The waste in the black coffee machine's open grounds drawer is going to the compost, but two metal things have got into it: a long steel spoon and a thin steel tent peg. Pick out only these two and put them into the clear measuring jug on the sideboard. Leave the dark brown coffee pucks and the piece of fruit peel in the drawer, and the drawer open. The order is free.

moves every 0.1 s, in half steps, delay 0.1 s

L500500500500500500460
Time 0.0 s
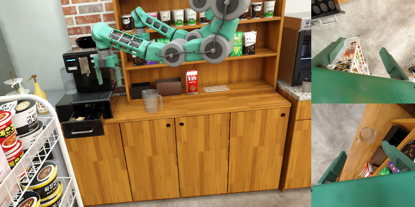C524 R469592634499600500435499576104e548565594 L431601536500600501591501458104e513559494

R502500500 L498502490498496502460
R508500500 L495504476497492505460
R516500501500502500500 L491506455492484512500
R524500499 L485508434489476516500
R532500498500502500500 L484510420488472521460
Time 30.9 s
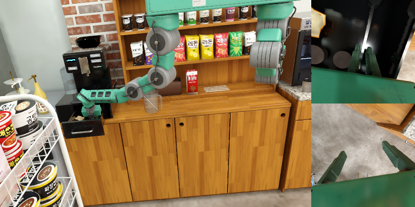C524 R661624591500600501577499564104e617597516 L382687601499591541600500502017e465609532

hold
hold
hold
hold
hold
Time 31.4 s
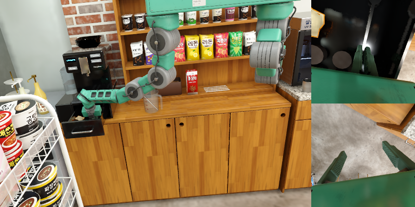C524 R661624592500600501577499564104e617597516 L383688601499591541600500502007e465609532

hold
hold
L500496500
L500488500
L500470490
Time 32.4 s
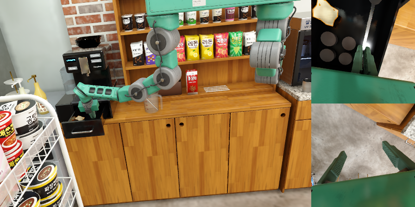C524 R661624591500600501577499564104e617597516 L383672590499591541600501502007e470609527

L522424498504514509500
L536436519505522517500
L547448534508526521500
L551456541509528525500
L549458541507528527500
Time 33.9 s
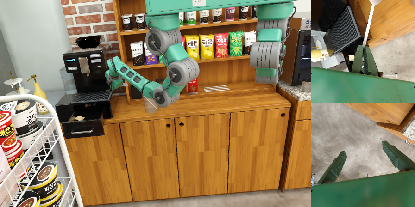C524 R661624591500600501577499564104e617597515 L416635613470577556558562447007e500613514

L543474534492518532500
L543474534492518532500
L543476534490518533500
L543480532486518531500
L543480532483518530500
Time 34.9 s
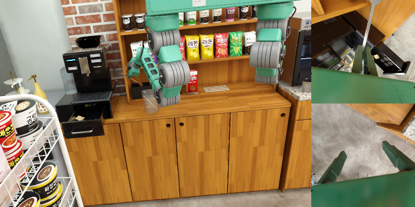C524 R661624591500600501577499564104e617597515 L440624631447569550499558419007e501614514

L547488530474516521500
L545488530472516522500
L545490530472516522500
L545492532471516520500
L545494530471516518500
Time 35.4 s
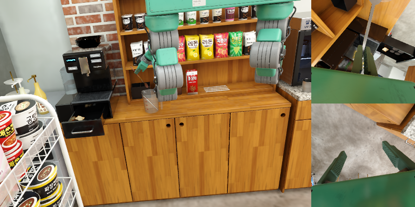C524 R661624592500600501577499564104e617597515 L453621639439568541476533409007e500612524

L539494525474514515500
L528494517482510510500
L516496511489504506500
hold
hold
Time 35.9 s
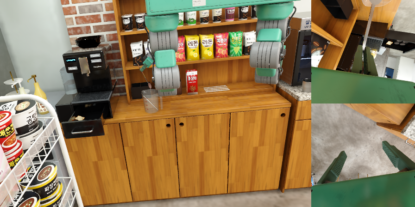C524 R661624592500600501577499564104e617597515 L460619644435568534465513407007e501609534

hold
hold
hold
L502512502498506500500
L505526503496512503500
L509546506493520505500
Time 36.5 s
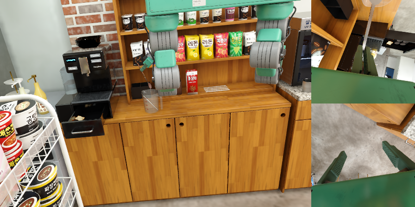C524 R661624592500600501577499564104e617597516 L460620644436568534464512408007e501609533

L512560510491526508500
L512572512492530510500
L512578510491528508500
L509584504493520505500
L502584500496512501500
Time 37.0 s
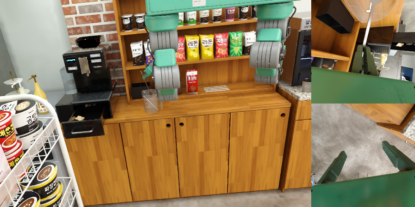C524 R661624591500600501577499564104e617597516 L463637646440567543443502418007e501614526

L497582496498506498500
L497572496498502498500
L498558498498500498500
L498542500
L498528500500500498500
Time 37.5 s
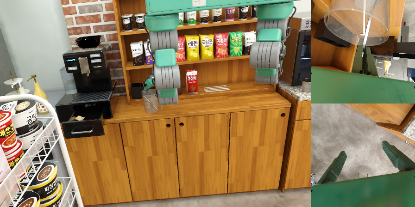C524 R661624591500600501577499564104e617597515 L463657646442568544439500421007e501617523

L500516500500500498500
L500508500
L500502500
hold
hold
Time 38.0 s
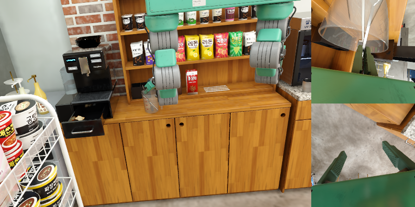C524 R661624591500600501577499564104e617597516 L463661646443569544439500421007e501617524

L500500500500500500513
hold
hold
hold
hold
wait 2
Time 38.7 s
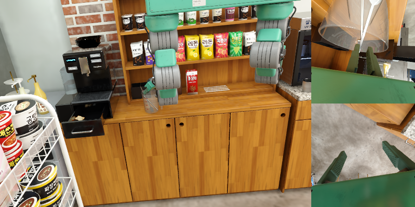C524 R661624591500600501577499564104e617597516 L463661646443569544439500421020e501617524

hold
L505490495500500500540
L512476489500500500540
L524456477500500500540
L532440467500500500540
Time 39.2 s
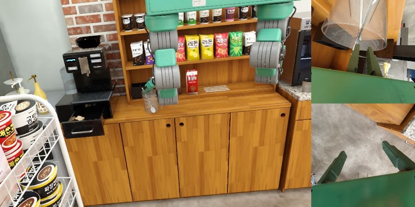C524 R661624592500600501577499564104e617597516 L464659645443569544439500421020e501617522

L534430453500500500540
L531428441500500498540
L528430433498500500540
L524438436498498500540
L517454452500498500540
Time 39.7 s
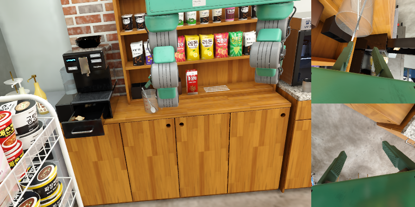C524 R661624591500600501577499564104e617597516 L473641632443569544438500421056e501614511

L510470469500500500539
L503488485
L501496496
hold
hold
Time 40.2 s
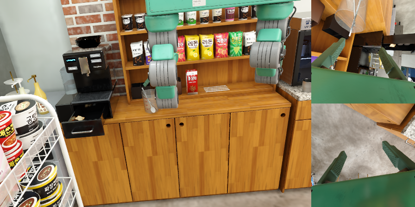C524 R661624591500600501577499564104e617597516 L475634624443569544439500421101e501613505

hold
hold
hold
hold
hold
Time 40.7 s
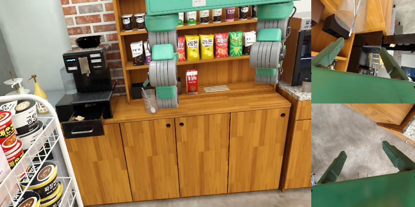C524 R661624591500600501577499564104e617597516 L475634624443569544439500421104e501613505

hold
hold
hold
hold
hold
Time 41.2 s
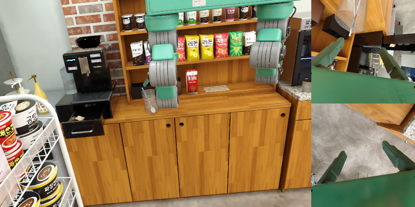C524 R661624591500600501577499564104e617597516 L475634624443569544439500421104e501613505

done
